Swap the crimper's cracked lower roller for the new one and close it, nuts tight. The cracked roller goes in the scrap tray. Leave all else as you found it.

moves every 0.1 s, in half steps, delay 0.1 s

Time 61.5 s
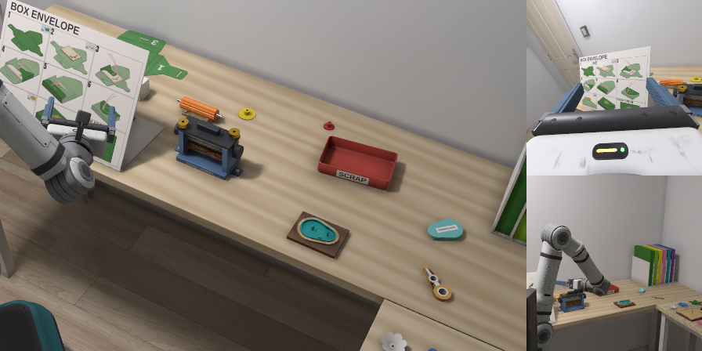C545 R419732532491507599597522507110e363660490

hold
B500500497
B500500489
B500500475
B500500459
R502500498 B500500444
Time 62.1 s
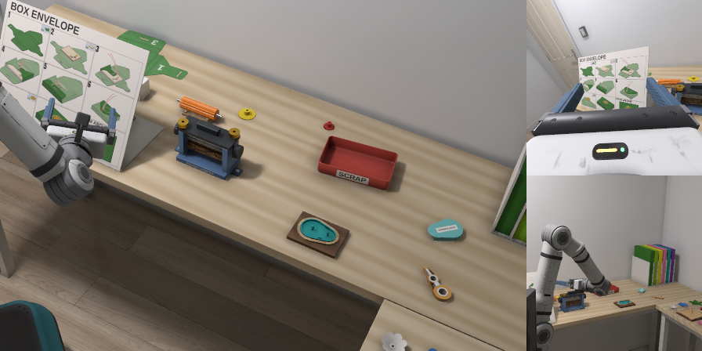C545 R420732530494507600597522505110e363660490

B500500430
B500499417
R500500498 B500499405
B500499395
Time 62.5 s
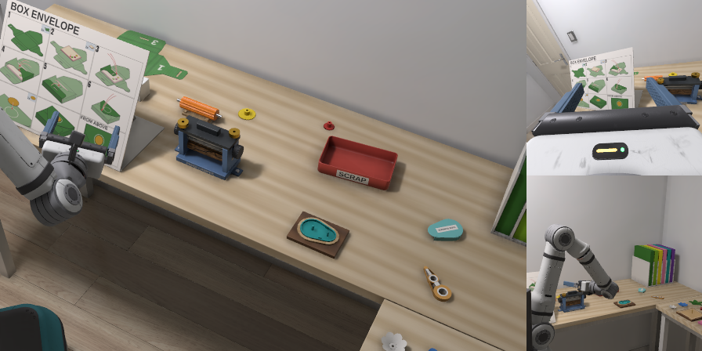C545 R425732516507507599597522491110e363660485

B500499387
R498500500500502500500 B500498385
R502500498 B501497384
B500498384
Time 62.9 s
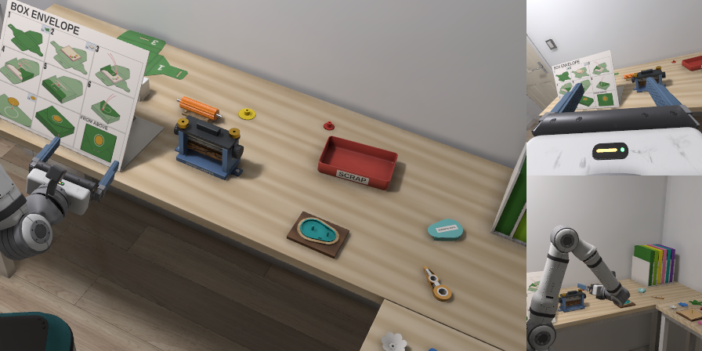C545 R428732494530507595593522470110e361660477

B501496388
B501496396
B498498404
B499494418
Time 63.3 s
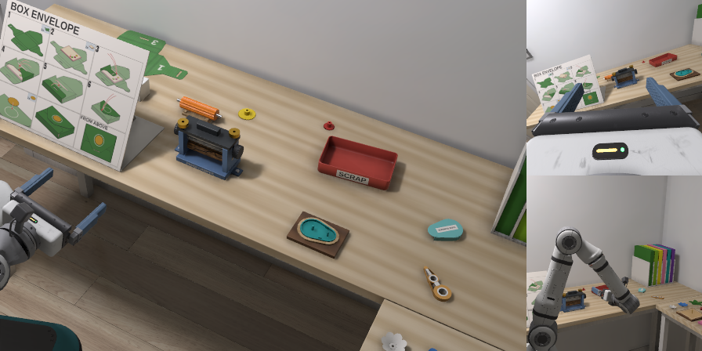C545 R426732471551507586583522449110e357660470

B500493432
R502502502 B498495448
B498494462
R502502498500498500500 B498493476
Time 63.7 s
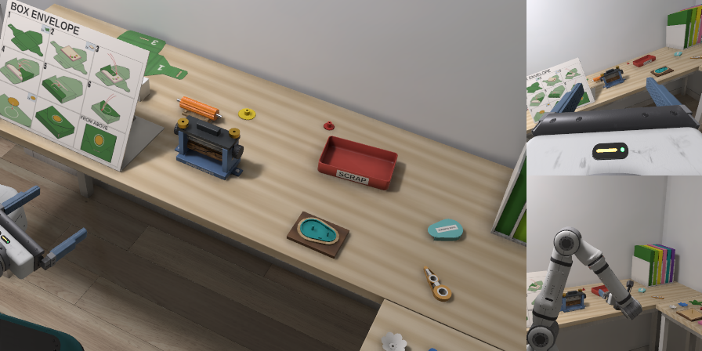C545 R423731458562507578575522438110e354660466

R500500502 B501493484
B506493490
B513493496
B519494502
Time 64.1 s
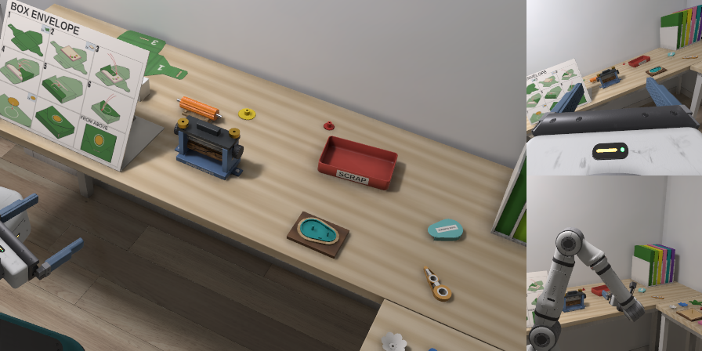C545 R424732453564507576573522436110e354660464

R500500502 B526494507
B531495512
B536495514
B540496515
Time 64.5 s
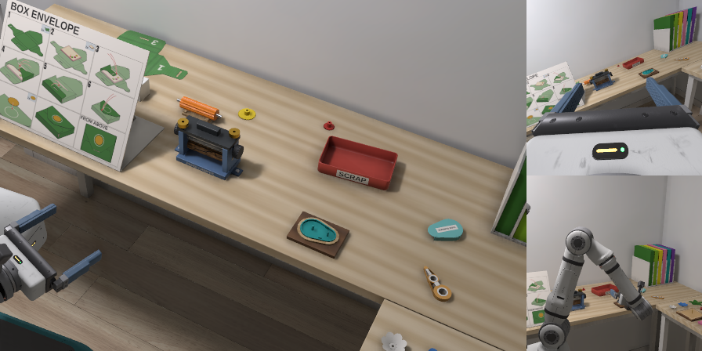C545 R434732447566507575572522434110e363660460

B545497515
B549497515
B553498515
B555498514
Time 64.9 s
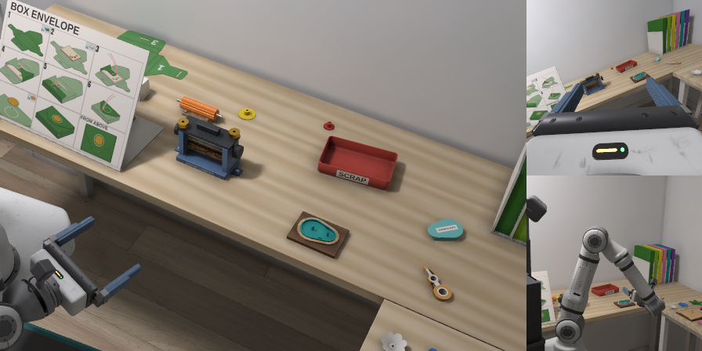C545 R452732440566507575572522434110e380660453

B558499514
B559500514
B560500514
B560501514
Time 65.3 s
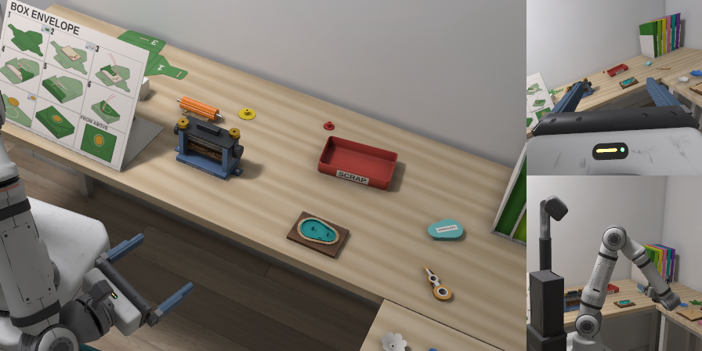C545 R474732431566508575572522434110e402660445

B559501514
B558502513
B556502513
B553503512
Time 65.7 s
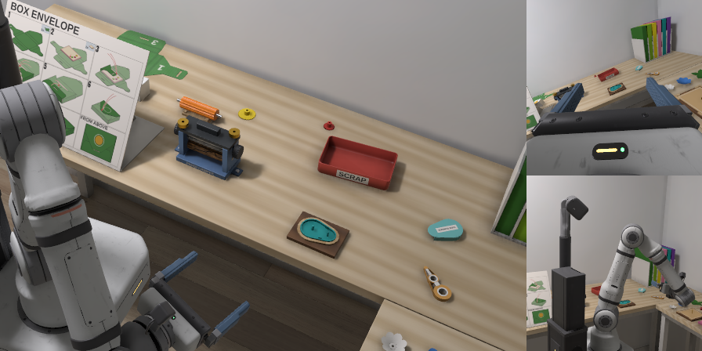C545 R497732423566507575572522435110e425660436

B550503510
B546504508
B542504505
B537504502
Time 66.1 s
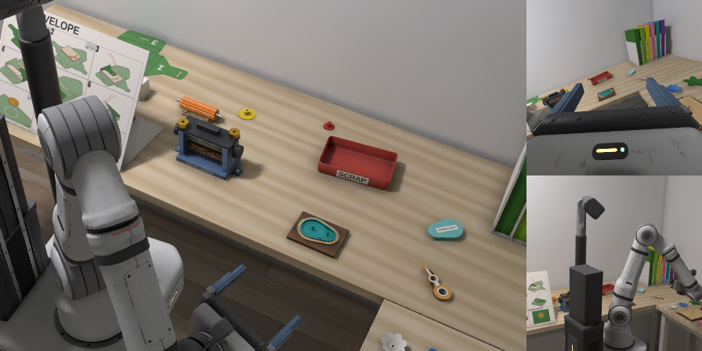C545 R517732417564508576574522436110e445660429

B532504499
B527504496
R498498500 B521505494
B515505493
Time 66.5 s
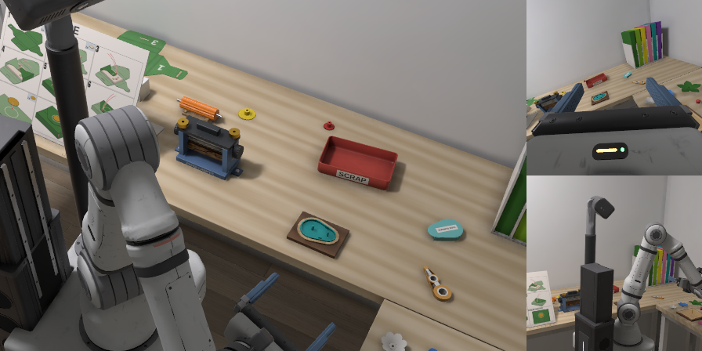C545 R529732414563507577574522437110e458660424

B508505493
B503505494
B500504501
B500504512
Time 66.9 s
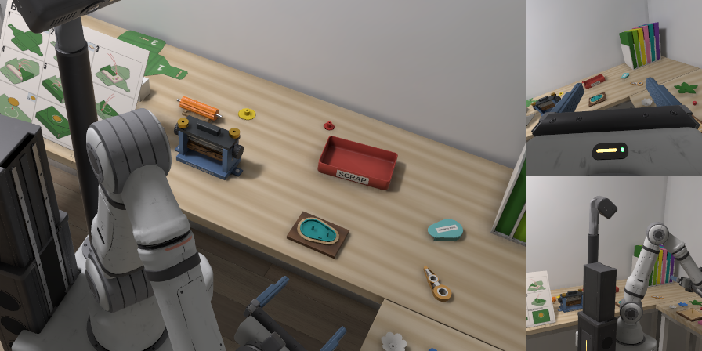C545 R532732413563507577574522437110e462660423

B500504525
R502500502 B500504542
B500504556
R500500502 B500505569
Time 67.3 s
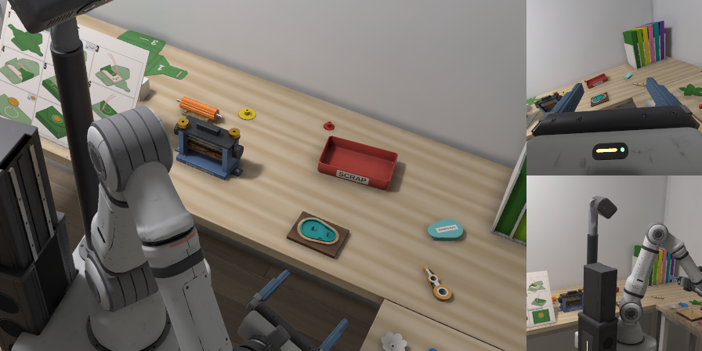C545 R533732417560507580577522440110e463660424

B501505579
R500500502 B501505590
B501505597
B500505604
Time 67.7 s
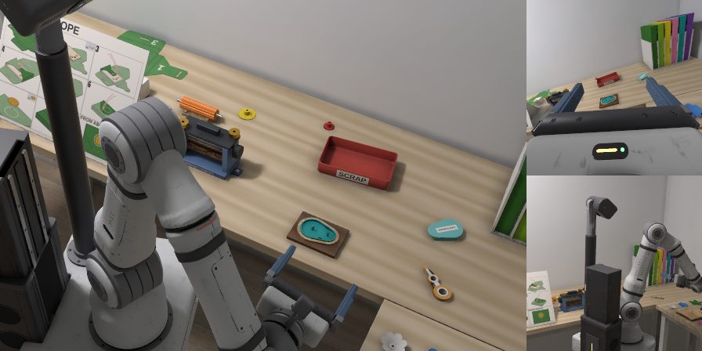C545 R537732433546508588586522453110e467660428

B501507611
B501507617
R500500502 B501506620
B502508619
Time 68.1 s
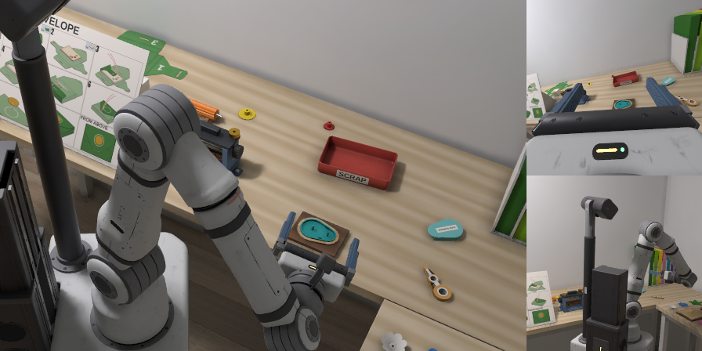C545 R538732456525507596594522474110e471660434

B502509617
B500506613
B502510610
B504511600
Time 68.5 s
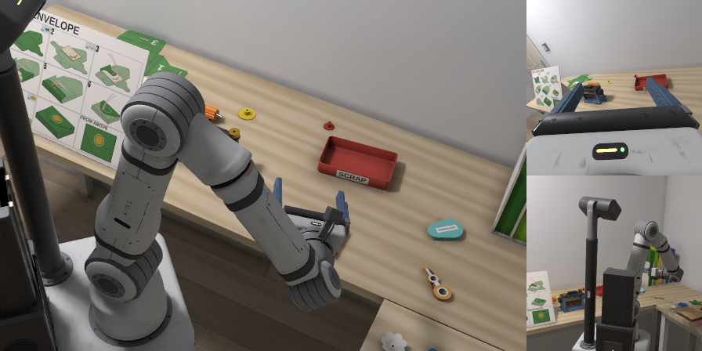C545 R532731481499507600598522500110e473660443

B501506588
R497496484 B502510579
B501510569
B499508564
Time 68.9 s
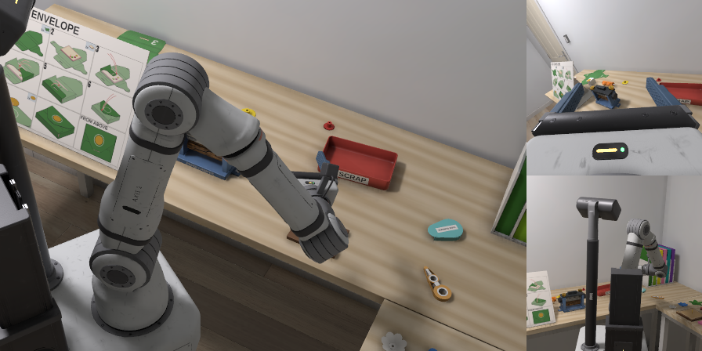C545 R525732504479508597596522519110e474660453

B499511556
B498511547
B497510540
R501500496 B498512528
